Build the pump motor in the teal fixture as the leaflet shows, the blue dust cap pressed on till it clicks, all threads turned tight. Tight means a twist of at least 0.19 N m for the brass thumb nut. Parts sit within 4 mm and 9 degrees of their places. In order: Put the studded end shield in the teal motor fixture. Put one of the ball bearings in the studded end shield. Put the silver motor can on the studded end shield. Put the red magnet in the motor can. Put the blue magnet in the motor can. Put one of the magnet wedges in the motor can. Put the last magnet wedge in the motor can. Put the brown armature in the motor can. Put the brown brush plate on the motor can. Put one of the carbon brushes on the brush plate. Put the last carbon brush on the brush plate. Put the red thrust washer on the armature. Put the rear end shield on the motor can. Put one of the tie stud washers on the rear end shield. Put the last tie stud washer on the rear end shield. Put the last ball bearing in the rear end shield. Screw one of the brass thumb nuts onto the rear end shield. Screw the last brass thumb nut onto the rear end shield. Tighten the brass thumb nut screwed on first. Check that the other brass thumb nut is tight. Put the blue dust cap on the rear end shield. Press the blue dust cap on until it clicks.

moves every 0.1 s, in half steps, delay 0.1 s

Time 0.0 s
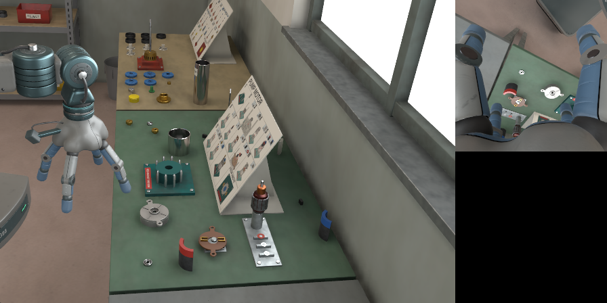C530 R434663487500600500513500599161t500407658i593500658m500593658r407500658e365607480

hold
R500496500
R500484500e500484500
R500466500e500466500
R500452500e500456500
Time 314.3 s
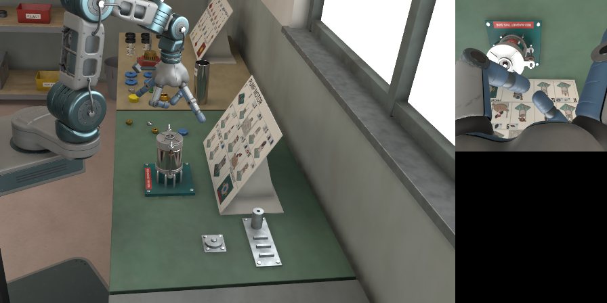C530 R469677607500600500558500582012t500485627i624500638m500516627r376500638e423584558

Rt500458531m500546532
Rt500432525m500565527
Rt500439510m500562512
Rm500539501
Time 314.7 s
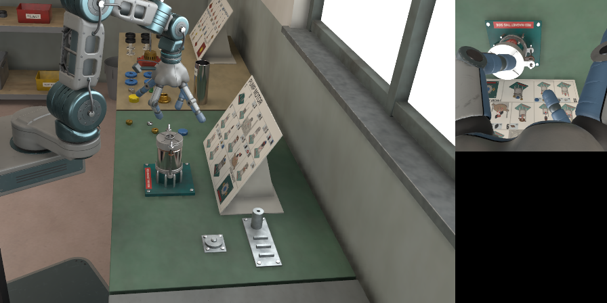C530 R469677607500600500558500582088t500445659i624500638m500552658r376500638e423584558

Rm500520497
Rt500496499m500508498
hold
R497502510t500512500m500490499
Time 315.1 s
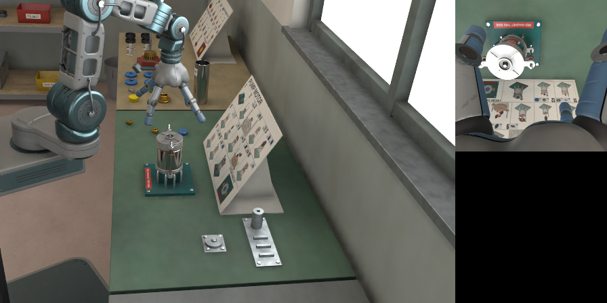C530 R469677607500600500558500582161t500407658i624500638m500592658r376500638e423584558

R490506528t500512500
R484514551498500499500t500511499m500489499
R479518570t500510499m500489499
R477522579t500512500m500488500
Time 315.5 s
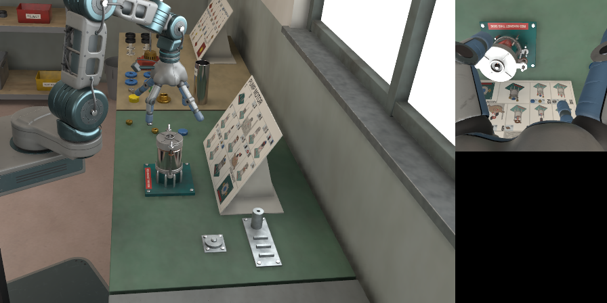C530 R467678613500600500558500581145t500419658i624500638m500582658r376500638e425585562

R476524581t500513500m500488500
R474526579t500513500m500487500
R474526582503500500500t500512500m500488500
R474528579t500512500m500488500
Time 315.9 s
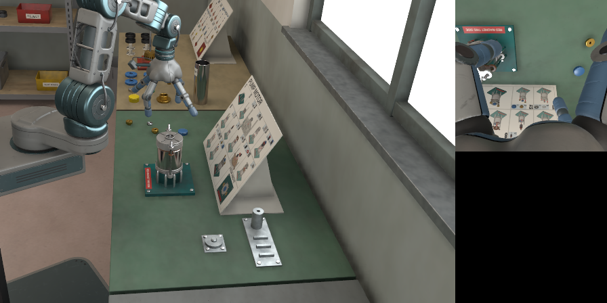C530 R462683630500600499558501581116t500434657i624500638m500569657r376500638e429586574

R477528579t500512500m500488500
R477530579t500512500m500488500
R476530581t500512500m500488500e508524566
R474528579t500512500m500488500e505528563
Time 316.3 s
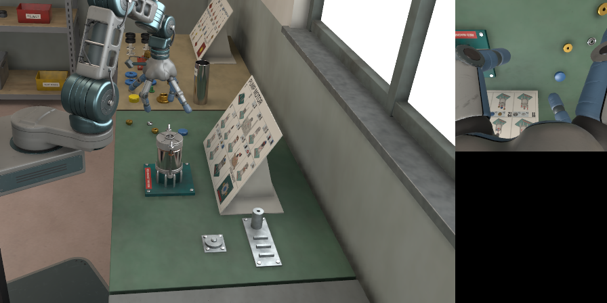C530 R456689647500600500558500581088t500448657i624500638m500555657r376500638e432590589

R475526578t500512500m500488500
R476526581t500512500m500488500
R476524581t500512500m500488500
R476522581t500512500m500488500
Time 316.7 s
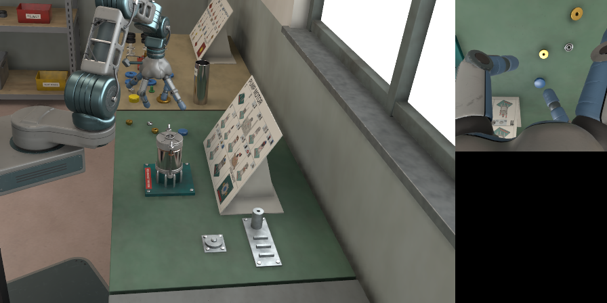C530 R451695664500600499558500581059t500463657i624500638m500541658r376500638e433595604

R476522581t500512500m500488500
R478530572t500511500m500488500
R483542556t500505500m500488500
R489550535m500498499
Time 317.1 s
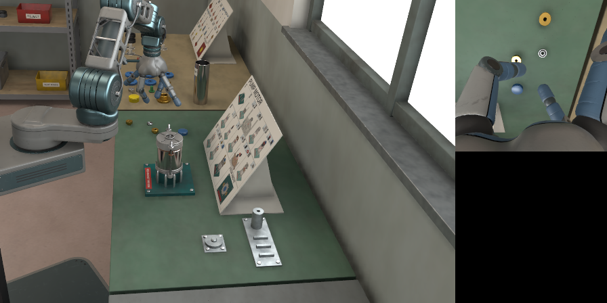C530 R446700679500600500558500581034t500476658i624500638m500529658r376500638e432602619

R493550518t500511495i498500501m500485493r501500501
R499538504t500502500i500500499m500496500r500500499
R500518500t500510495i498500502m500482492r501500501
Rt500518488i496500504m500471481r505500504
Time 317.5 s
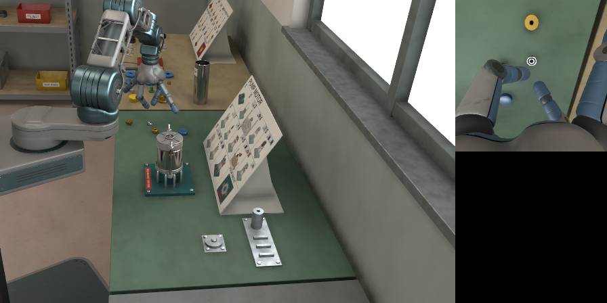C530 R444710686500600500558500581014t500485656i623500639m500518655r377500639e432607626

Rt500502499i500500501m500497499r500500501
Rt500505498i496500503m500493496r504500504
Rt500491505i502500498m500511506r498500498
R500504500t500490504i503500497m500513506r497500497
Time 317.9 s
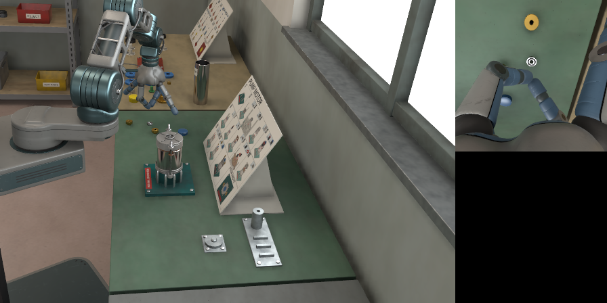C530 R444711686500600500558500581000t500490653i621500641m500507651r379500641e432607626

R500520500t500490504
R499540502
R499554502r499500499e503530518
R500556500e505536517
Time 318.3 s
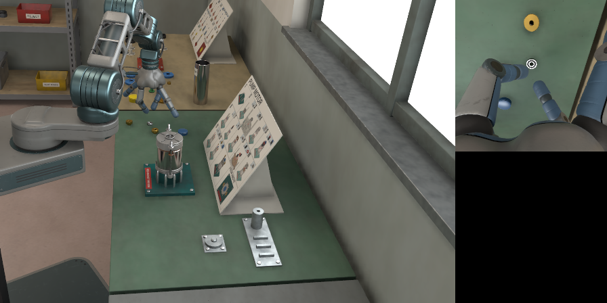C530 R444715686500600500558500581019t500481657i624500638m500518657r376500638e433609628

R501542498
R500526500
R500518500
R500514500
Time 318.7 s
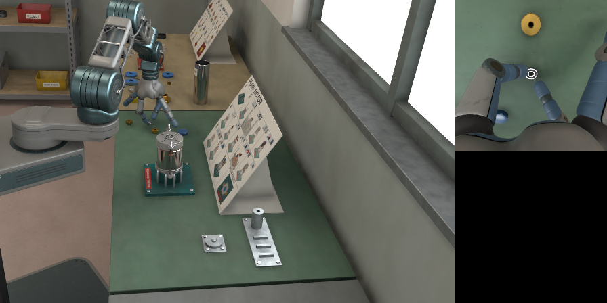C530 R444724686500600500558500581020t500480657i624500638m500519657r376500638e433615631

hold
R500502500
hold
hold
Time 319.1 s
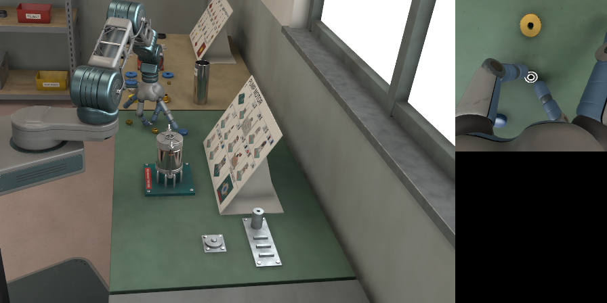C530 R444727686500600500558500581020t500480657i624500638m500519657r376500638e433616632

Rt500504500m500496500
hold
Rt500505500
Rt500505500m500496500
Rt500499500m500496500
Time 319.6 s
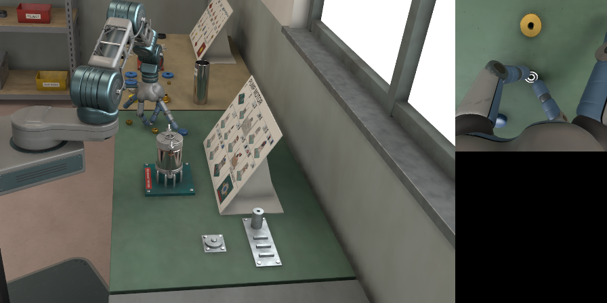C530 R444727686500600500558500581013t500485657i624500638m500516657r376500638e433616631

Rt500502499i499500501m500497499r501500501
Rt500506497i496500504m500491496r503500503
Rt500508497i494500505m500491495r506500505
Rt500507497i493500506m500491495r507500506
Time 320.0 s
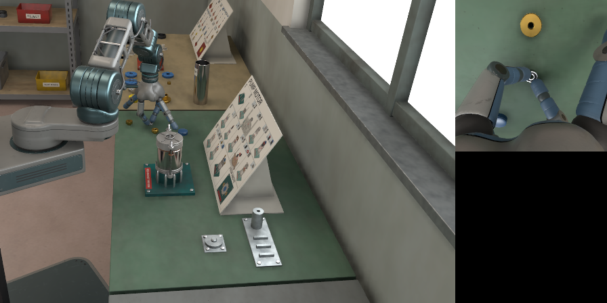C530 R444726686500600500558500581004t500488656i622500640m500511656r377500639e433616631

Ri493500505m500492496r507500506
Rt500506497i493500505m500491495r507500505
R500498500t500507496i493500505m500489494r507500505
R500486500i493500505r506500504
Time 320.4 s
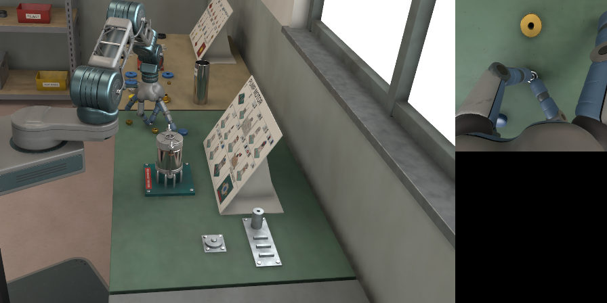C530 R444726686500600500558500581003t500489656i614500646m500511656r386500646e433616631

R501468498i493500505r507500505
R504446485i493500504r507500505
R509430466i493500504r507500504
R518432440i494500503r502500501
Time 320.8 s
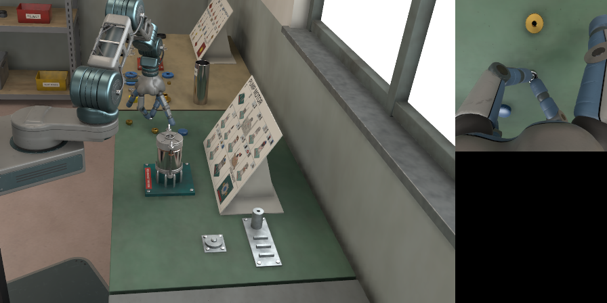C530 R445718684500600500558500581003t500489656i606500652m500511656r393500652e433612628

R524444416i494500503
R527456406i494500503r502500501
R528460402
R528460402
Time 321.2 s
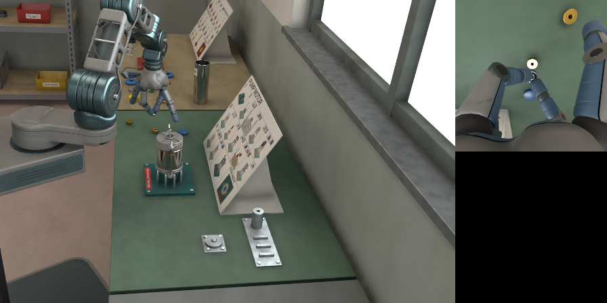C530 R450707667500600501558499581003t500489656i599500655m500511656r396500653e434601612

R528458402
R529456405r502500501
R529454405
R527452406
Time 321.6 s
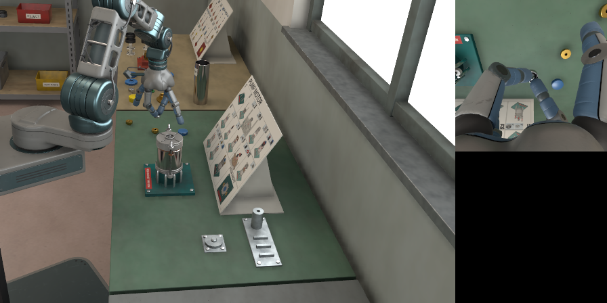C530 R456697646500600501558499581003t500489656i598500656m500511656r398500654e433592593

R527450406
R527450406
R526450408
R528448409
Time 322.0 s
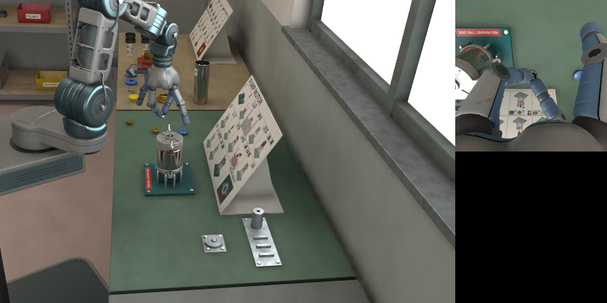C530 R462687626500600501558499581003t500489656i598500656m500511656r399500654e429586574

R528446409
R526446411
R525450412
R523468421
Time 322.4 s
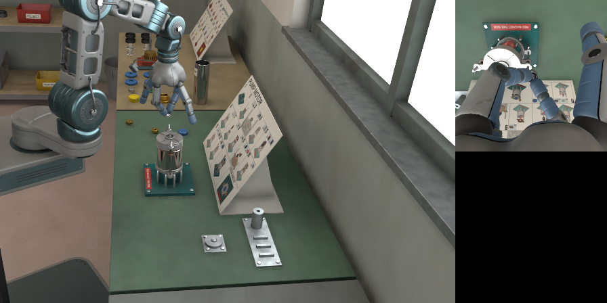C530 R467675606500600501558499581003t500489656i598500656m500511656r399500654e423584558

R519490436
R512520460
R507540482
R504534495
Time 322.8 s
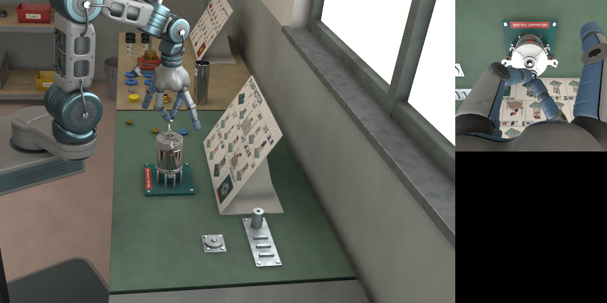C530 R471676594500600501558500581003t500489656i597500656m500511656r399500654e419583551

hold
hold
hold
R499516502
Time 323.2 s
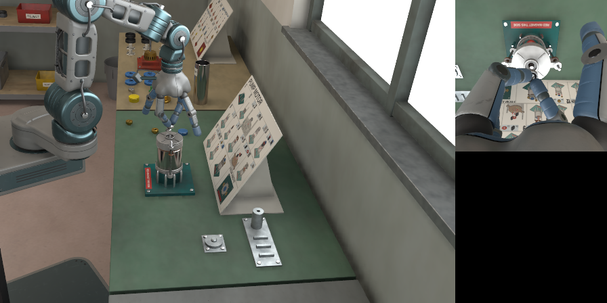C530 R471678594500600500558500581003t500489656i597500656m500511656r399500654e420583552

R499530502
R500530500
R500522500
R500518500
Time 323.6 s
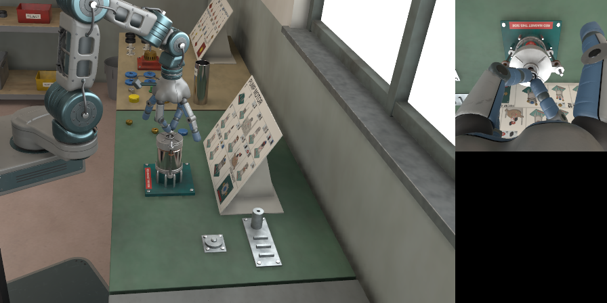C530 R471684594500600500558500581003t500489656i597500656m500511656r399500654e422584554

R500514500e506508499
R500508500
hold
hold
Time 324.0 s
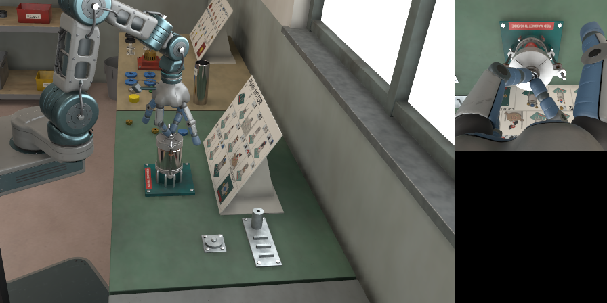C530 R471686594500600500558500581003t500489656i597500656m500511656r399500654e423585554

R500506500
R500510500
R500514500
R500512500
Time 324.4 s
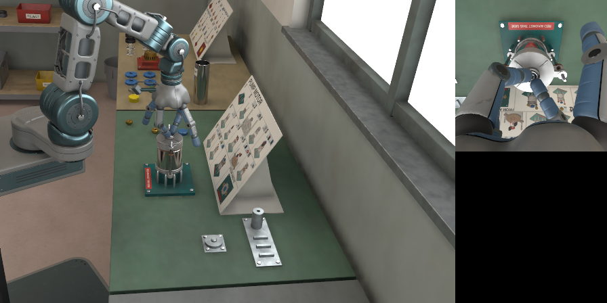C530 R471687594500600500558500581003t500489656i597500656m500511656r399500654e423585554

R500518500
R500522500
R500528500
R500532500
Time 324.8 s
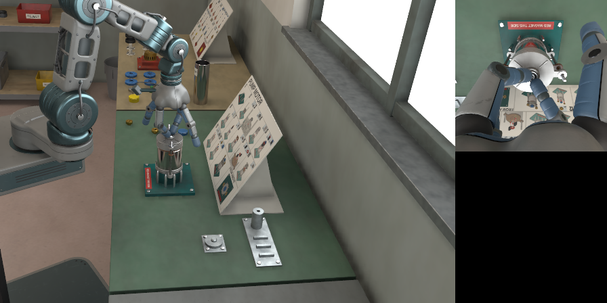C530 R471688594501600501558499581003t500489655i597500656m500511655r399500654e423585555

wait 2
R500524500
R500516500
R500508500
R500504500
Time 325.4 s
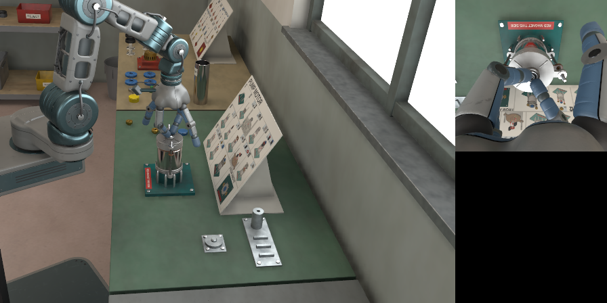C530 R471688594501600500558499581003t500489655i597500656m500511655r399500654e423585555

R500502500
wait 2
Rt500506497i502500499m500490495r499500499
Rt500501499i513500493m500496498r490500494
Rt500496501i515500491m500503501r482500488
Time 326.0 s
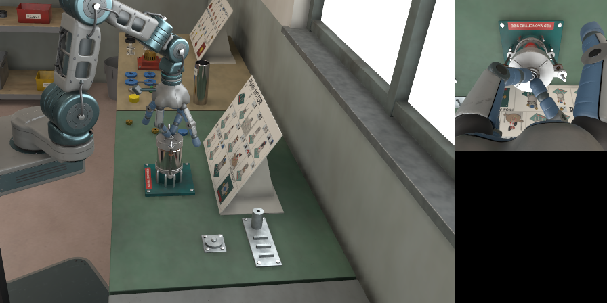C530 R471687594500600500558500581003t500489656i598500656m500511655r399500654e423585555

Rt500494502i519500488m500506502r482500487
R498500499t500494502i516500489m500507502r487500490
R498496499t500493503i512500490m500508503r491500493
R500494500t500494503
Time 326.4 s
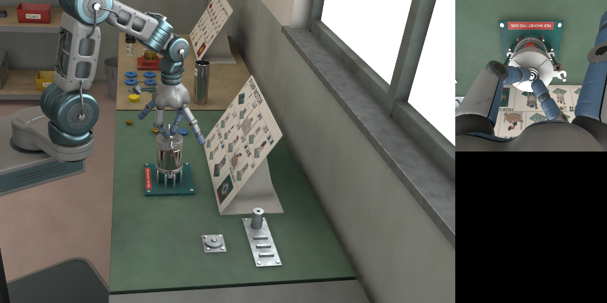C530 R471687594500600500558500581011t500485656i619500643m500515657r380500641e423585555

R502492501t500498501m500501501
R500492500t500501500i502500498
Rt500502499
hold
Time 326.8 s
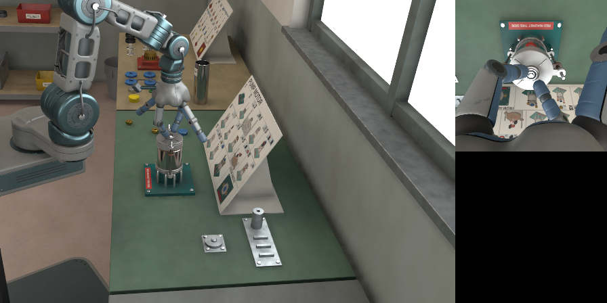C530 R471686594500600500558500581017t500482658i624500639m500518658r376500638e423585554

hold
Rt500505500m500494500
Rt500505500
Rt500505500m500494500
Rt500506500m500494500
Rt500505500m500494500
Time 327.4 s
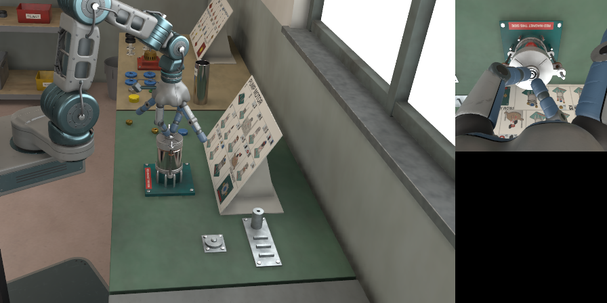C530 R471686594500600500558500581006t500488658i624500638m500512658r376500638e423585554

Rt500505500
Rt500505497i499500501m500491495r501500501
Rt500512493i497500503m500481488r504500503
Rt500507496i493500506m500489494r507500506
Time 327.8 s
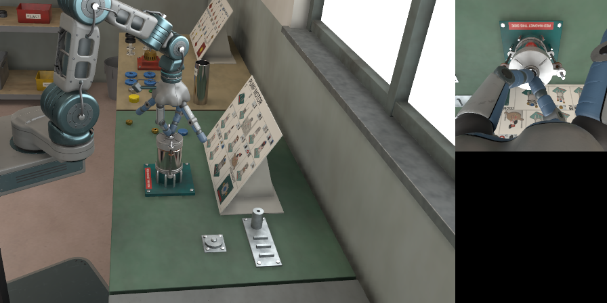C530 R471686594500600500558500581000t500492657i624500638m500507658r376500638e423585554

Rt500504499i493500506m500494498r507500506
Rt500503499i493500505r507500505
R500504500i495500504m500494497r507500505
R500510500t500502498m500495497r504500503
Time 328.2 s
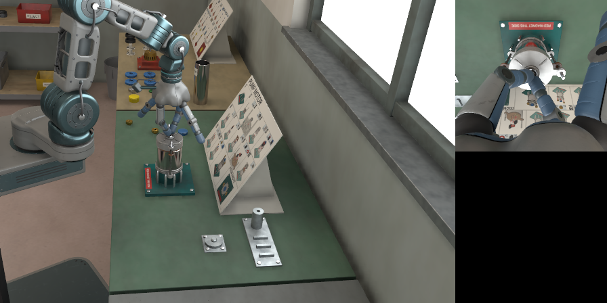C530 R471686594500600500558500581000t500492658i616500645m500507659r384500645e423585554

R500514500m500496497r501500501
R500516500t500503498i500500499m500495497r499500499
R500522500t500510494i502500499m500485491
R498528499t500517490i499500501m500475483r503500502
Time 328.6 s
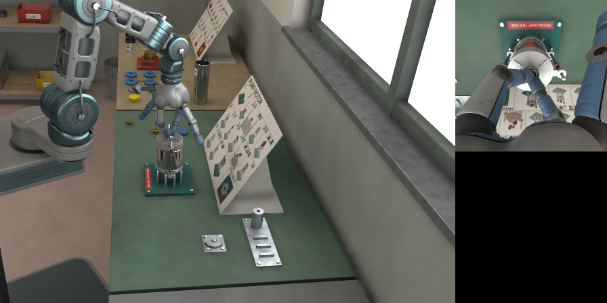C530 R471687594501600501558499581000t500492657i614500646m500507657r387500647e423585554

R498532499t500520488i493500505m500471479r507500505
Ri494500504
R498526496r507500504
R498518496i496500502m500471480r506500504
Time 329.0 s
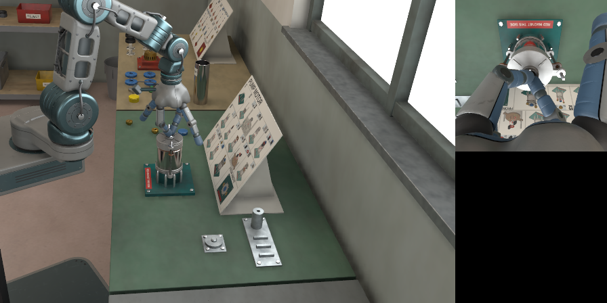C530 R471687594501600501558498581000t500493656i609500650m500505656r392500651e423585555

R498512496i494500503r506500503
R497504497i493500504r506500503
R498502499i493500504r503500501
R498502499t500520488i493500503r503500501
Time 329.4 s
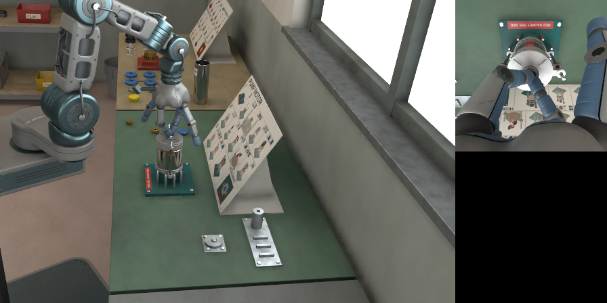C530 R471687594501600501558499581000t500493657i604500653m500506657r399500654e423585554

Ri496500502m500471479r503500501
Ri497500501
hold
Rt500528479i501500500m500459464r499500500
Rt500535471i501500500m500452450
Rt500535470m500452448r499500500
Rt500530475i494500502m500456457r507500503
R498496499t500525481i492500503m500462466
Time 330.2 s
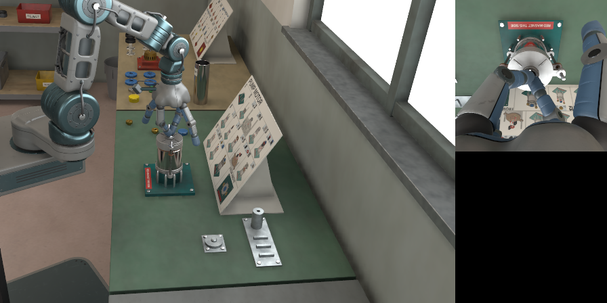C530 R471687594500600500558499581000t500494656i599500655m500506657r401500655e423585554

R498488499t500519486i492500503m500469475r508500503
R500486500t500514490i492500503m500477482r508500503
Rt500508494i492500503m500486489r508500503
Rt500502498i492500503m500496496r508500503
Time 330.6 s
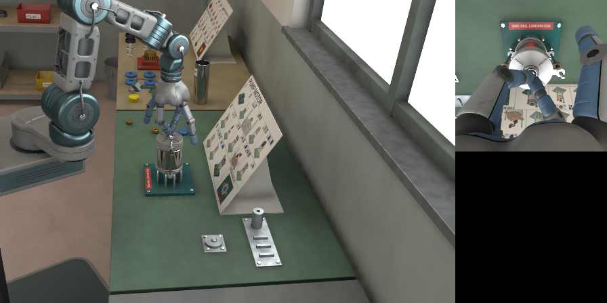C530 R471685594500600500558500581000t500493656i591500658m500506657r409500659e422584554

R500500500t500499500i504500499m500499499r496500498
Rt500499500i514500494m500499499r486500494
Rt500496501i514500494m500503501
Rt500475508i508500497m500524508r492500497
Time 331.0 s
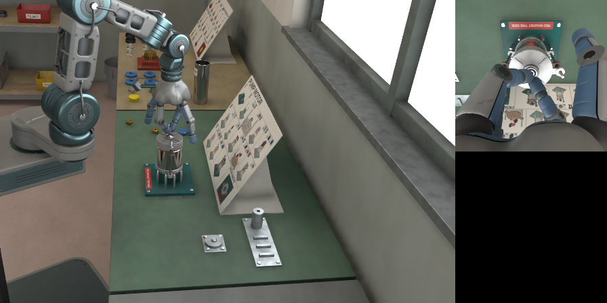C530 R471685594500600500558500581000t500491656i590500659m500507656r410500659e422584554

Rt500449509i500500501m500558510r500500501
Rt500429503i496500502m500570505r504500502
Rt500442496i495500502m500562497
Rt500463493m500538493r503500501
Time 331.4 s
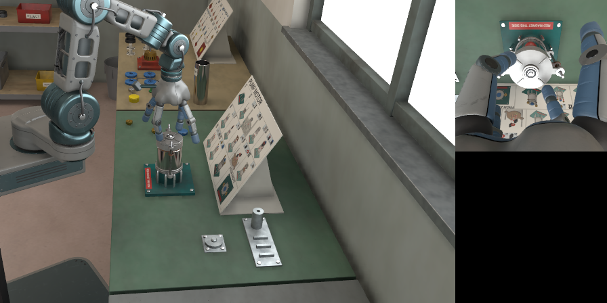C530 R471685594500600500558500581091t500443666i597500657m500553667r403500657e422584554

Rt500483494m500520493
Rm500513494
Rt500495497m500506496
R499492507500498500500t500512499i488500500m500491498r512500500
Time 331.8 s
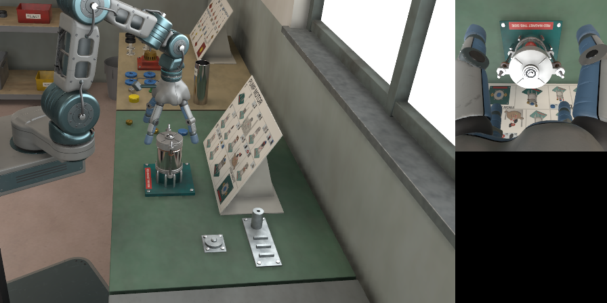C530 R471685594500600500558500581161t500406658i593500658m500592660r406500658e422584554

R495478519500494500500m500488499
R491474539500486500500r511500500
R485482563500476500500t500510499i491500499m500492499r510500499
R481496580500470500500t500511499i490500499m500490499r511500499
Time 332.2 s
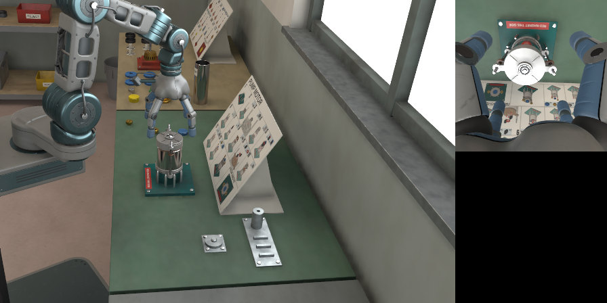C530 R470681598500600500554500584147t500417658i582500658m500583658r417500658e422584554

R478506588499468502500t500512500i490500500m500489500r511500500
R476514589500466500500t500512500i489500500m500489500r512500500
R476520589500464500500t500513500i488500500m500488500r512500500
R476526589500464500500t500512500i489500500m500489500r512500500
